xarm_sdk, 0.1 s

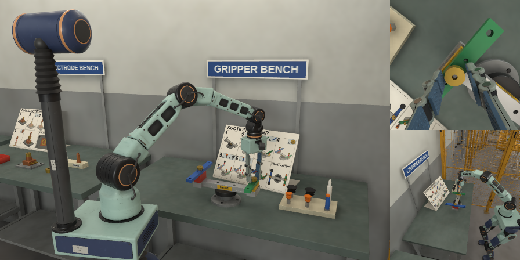R 500 -419 991, 3 0 -100, -65 76 -2, 38. Base. Camera -952 -464 1581, 95 20 -25, 20 -98 -3
arm.set_servo_cartesian([500.2, -418.9, 991.5, -179.0, 1.4, -139.6])
arm.set_gripper_position(232)
base.move(0.0, 0.0, 0.0)

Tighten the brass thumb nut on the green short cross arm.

arm.set_servo_cartesian([500.0, -418.8, 991.7, -178.3, 0.6, -112.3])
base.move(0.1, 0.0, 0.0)
